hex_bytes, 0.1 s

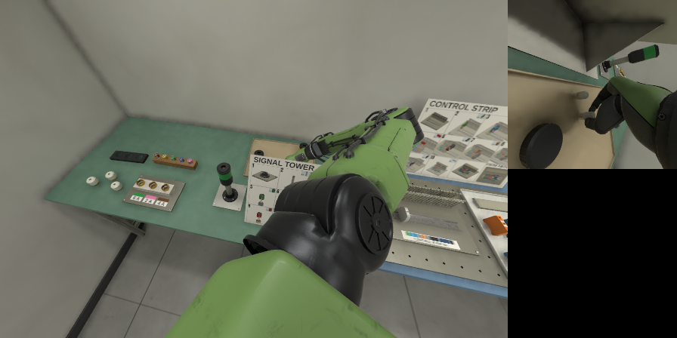R 159 668 502, -29 84 46, -84 0 -54, 3, tips 15 33 123, 16 60 124, 7 44 65, -10 42 57. Base. Head -52 54. Camera 710, 0 81 59, 100 0 0

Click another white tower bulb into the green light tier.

7B28067867F58017FFFFF800800800800800800800800800800800800800800800800800
